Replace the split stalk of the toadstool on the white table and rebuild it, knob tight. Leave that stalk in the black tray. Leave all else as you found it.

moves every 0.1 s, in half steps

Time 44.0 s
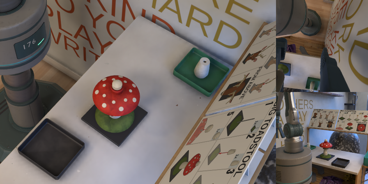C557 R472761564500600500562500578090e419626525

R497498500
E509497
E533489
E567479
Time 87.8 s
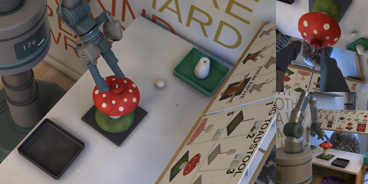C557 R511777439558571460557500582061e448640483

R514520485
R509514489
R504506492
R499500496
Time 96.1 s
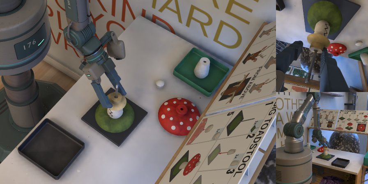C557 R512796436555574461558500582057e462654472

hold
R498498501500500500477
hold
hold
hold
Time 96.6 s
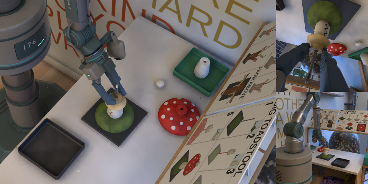C557 R512796436555574461558500582037e462654472

hold
hold
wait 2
R498476501
R498452501
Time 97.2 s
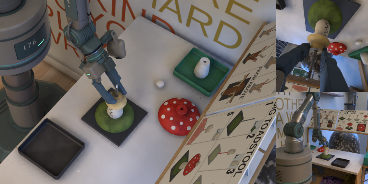C557 R513793436555574461558500582037e461653472

R497424502
R497410502
R497400502
R498400504
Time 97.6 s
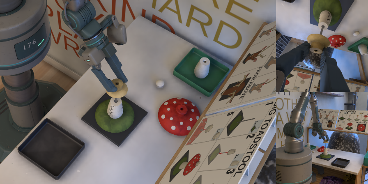C557 R512774436555574461558500582037e447640482

R503406515500496500500
R511418536500492500500
R525458570500484500500
R537504601500478500500
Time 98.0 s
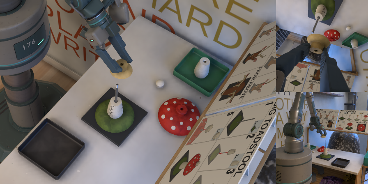C557 R516762447558574465551501586037e436632494

R540552605500476500500
R536584595502478499500
R530606579502480499500
R523616567502482499500
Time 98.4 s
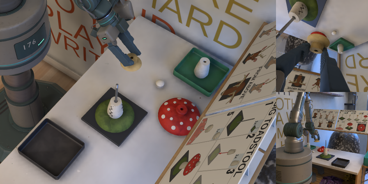C557 R524780465562574474538501593037e452639494

R517622560502484499500
R515624554502488499500
R513618546502490499500
R511610538500490500500
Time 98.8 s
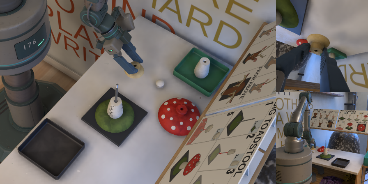C557 R527805476564574480530500595037e477659491

R507594527500492500500
R500578515
R498554507502498499500
R497536503
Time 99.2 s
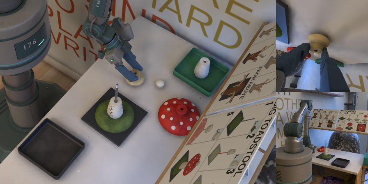C557 R528820479564574482527500596037e489676490

R496524499
R498516499
R498508501
hold
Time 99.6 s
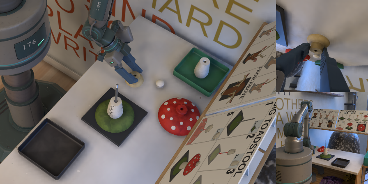C557 R528823479565574482527500596037e491680489

hold
R496506501501500502519
hold
hold
hold
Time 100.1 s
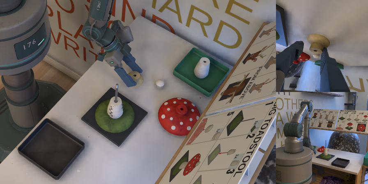C557 R528823479564574482527500596056e491680489

hold
hold
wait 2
R487490506
R475474514
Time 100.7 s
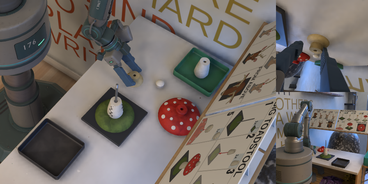C557 R527822480564575482527500596056e490679489

R463444515
R458418512499500498506
R479390500
R505372490
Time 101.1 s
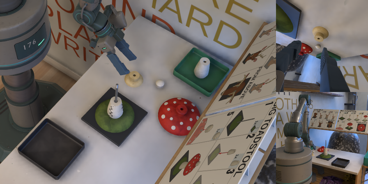C557 R522803481565574482527500596062e481663493

R520362484
R523360485500502500500
R523360485
R523362485502502499500
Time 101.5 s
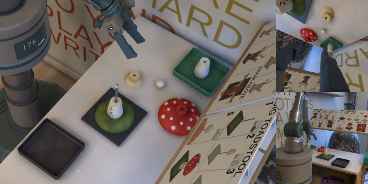C557 R527774478564574481528500596062e454639499

R523362480502502499500
R521364473500504500500
R514368458500508500500
R504378440500512500500
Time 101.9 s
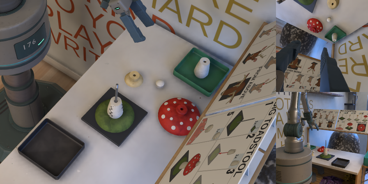C557 R531746471564574479532499595062e430629505

R487408412499518498500
R469446388499524498500
R453500381500526500500
R444548391498524501500
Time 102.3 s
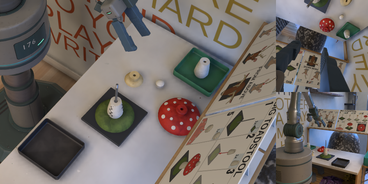C557 R525739449559574469547499588062e423627504

R443594422497518499500
R444618451497514499500
R448632480497510499500
R452634500
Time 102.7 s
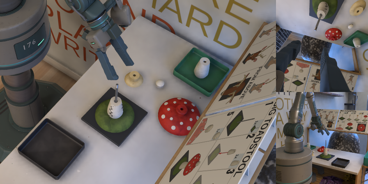C557 R515764441557574463555500584062e435632493

R458632509498504501500
R462624511500504500500
R467604512
R472584509
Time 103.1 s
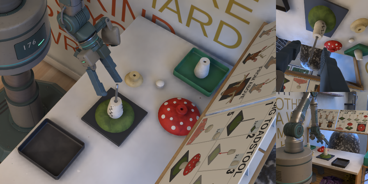C557 R508788443556574462556500583062e454645479

R480558506
R486538505498502501500
R493518505
R498506501500500500500
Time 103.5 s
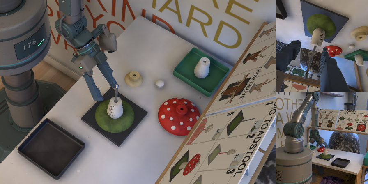C557 R506796443556573461557500582062e462653474

R500500500
hold
hold
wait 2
R507510495
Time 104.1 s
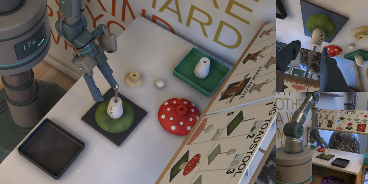C557 R506796443556574462556500583062e462653473

R516522489
R521528485
R520528483
R519526485
